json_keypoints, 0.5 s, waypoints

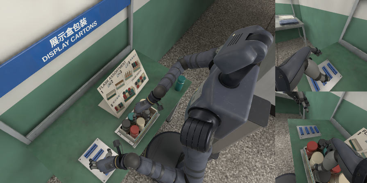R 339 111 1002, -18 24 -95, 79 61 1, 43, tips 15 7 125, 15 85 126, 6 45 70, -10 40 63, -22 40 56. L 416 420 1052, 58 -28 -77, -43 -90 0, 86, tips 15 3 124, 24 -97 126, 7 -97 125, -10 -40 66, -22 -39 60. Base. Camera 178 531 2024, 23 -48 -85, -87 -49 4
{"right": {"points": [360.6, 81.7, 1116.4, 314.4, 92.0, 1001.8, 364.1, 130.2, 1002.3], "thumb": [15.2, 7.4, 124.5], "index": [14.8, 85.5, 125.7], "middle": [6.3, 44.7, 69.9], "ring": [-10.3, 40.3, 62.8], "little": [-21.6, 39.6, 55.9]}, "left": {"points": [346.4, 453.9, 1144.2, 393.2, 372.7, 1052.5, 438.7, 467.8, 1052.2], "thumb": [14.7, 3.4, 124.1], "index": [23.6, -97.1, 125.5], "middle": [6.7, -97.1, 125.4], "ring": [-9.8, -39.9, 65.9], "little": [-21.6, -38.7, 59.8]}, "base": [0.0, 0.0, 0.000]}

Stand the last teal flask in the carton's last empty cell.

{"right": {"points": [361.4, 82.0, 1168.9, 315.1, 92.3, 1054.3, 364.5, 130.3, 1054.8], "thumb": [15.2, 6.7, 124.5], "middle": [6.3, 43.6, 73.2], "ring": [-10.3, 40.3, 64.8], "little": [-20.9, 39.5, 59.4]}, "left": {"points": [346.4, 453.9, 1144.2, 393.1, 372.7, 1052.6, 438.7, 467.8, 1052.2], "thumb": [14.7, 3.1, 124.2], "index": [23.7, -97.3, 125.5], "middle": [6.7, -97.3, 125.4], "ring": [-9.9, -39.9, 65.8], "little": [-21.4, -39.1, 59.5]}, "base": [0.1, 0.0, 0.000]}
